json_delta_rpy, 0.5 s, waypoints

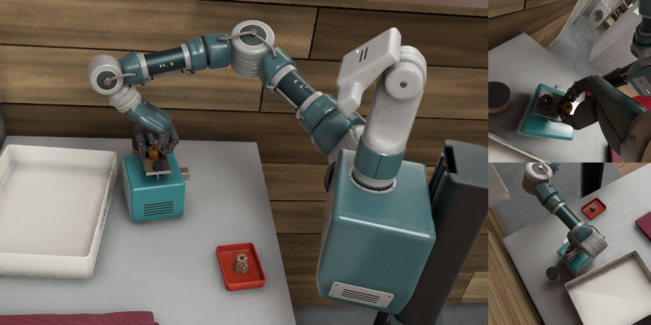R 519 -260 172, 0 1 -100, -96 -28 0, 30, tips 15 24 124, 24 69 126, 7 70 125, -10 40 66, -22 39 59. Base. Camera 183 781 953, 9 -80 -59, -98 -19 11

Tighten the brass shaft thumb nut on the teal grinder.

{"arm": {"position": {"x": -0.4, "y": -1.9, "z": -0.2}, "rotation": {"roll": 0.2, "pitch": -0.6, "yaw": 62.6}, "thumb": {"thumb_x": -0.3, "thumb_y": 0.0, "thumb_z": -0.5}, "index": {"index_x": -0.2, "index_y": 0.1, "index_z": -0.7}, "middle": {"middle_x": 0.1, "middle_y": 0.0, "middle_z": 0.0}, "ring": {"ring_x": -0.3, "ring_y": 0.1, "ring_z": -0.8}, "little": {"little_x": 0.4, "little_y": 0.2, "little_z": -1.0}}, "base": {"forward": 0.1, "left": 0.0, "turn_left": 0.0}}
